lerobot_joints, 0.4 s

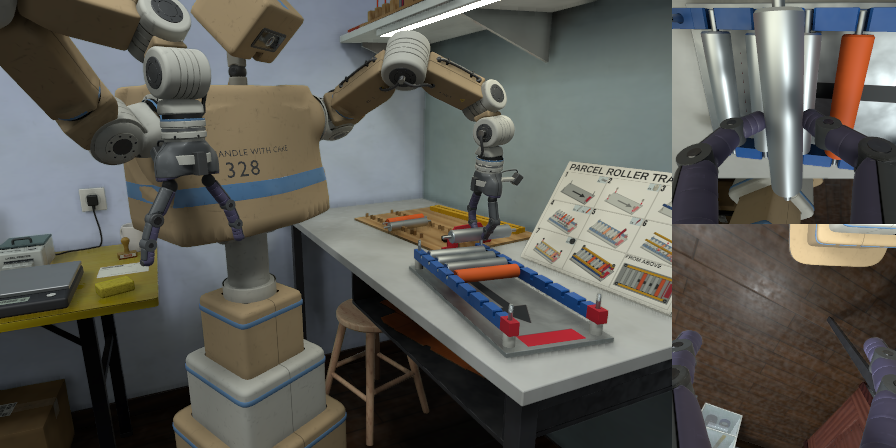R joints 149 43 -122 139 -66 34 91, 270 -277 245, 0 0 -100, 0 100 0, 126, tips 0 -74 146, 0 74 147. L joints 118 -15 127 95 55 31 -22, 394 391 138, -12 8 -99, 83 -54 -14, 25, tips 0 21 146, 0 -21 146. Torso joints 492. Base. Camera 856 -607 428, -66 71 -24, 74 68 -3
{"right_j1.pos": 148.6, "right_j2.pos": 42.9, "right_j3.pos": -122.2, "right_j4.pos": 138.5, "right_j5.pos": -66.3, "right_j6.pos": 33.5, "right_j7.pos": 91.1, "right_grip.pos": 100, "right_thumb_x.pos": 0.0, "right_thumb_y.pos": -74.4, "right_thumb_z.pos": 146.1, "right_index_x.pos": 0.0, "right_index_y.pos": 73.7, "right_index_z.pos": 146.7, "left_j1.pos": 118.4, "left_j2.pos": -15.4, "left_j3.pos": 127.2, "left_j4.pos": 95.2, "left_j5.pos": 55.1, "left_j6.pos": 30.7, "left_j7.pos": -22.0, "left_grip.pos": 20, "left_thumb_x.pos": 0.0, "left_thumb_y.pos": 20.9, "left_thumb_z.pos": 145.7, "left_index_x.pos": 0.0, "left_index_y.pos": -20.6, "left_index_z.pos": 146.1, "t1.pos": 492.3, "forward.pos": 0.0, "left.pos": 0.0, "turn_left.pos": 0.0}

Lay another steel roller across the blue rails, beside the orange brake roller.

{"right_j1.pos": 148.6, "right_j2.pos": 42.9, "right_j3.pos": -122.2, "right_j4.pos": 138.6, "right_j5.pos": -66.3, "right_j6.pos": 33.5, "right_j7.pos": 91.1, "right_grip.pos": 100, "right_thumb_x.pos": 0.0, "right_thumb_y.pos": -74.4, "right_thumb_z.pos": 146.1, "right_index_x.pos": 0.0, "right_index_y.pos": 73.6, "right_index_z.pos": 146.8, "left_j1.pos": 116.5, "left_j2.pos": -14.5, "left_j3.pos": 136.2, "left_j4.pos": 75.9, "left_j5.pos": 55.7, "left_j6.pos": 39.2, "left_j7.pos": -6.8, "left_grip.pos": 8, "left_thumb_x.pos": 0.0, "left_thumb_y.pos": 2.0, "left_thumb_z.pos": 138.5, "left_index_x.pos": 0.0, "left_index_y.pos": 7.4, "left_index_z.pos": 134.0, "t1.pos": 492.3, "forward.pos": -0.1, "left.pos": -0.1, "turn_left.pos": 0.0}
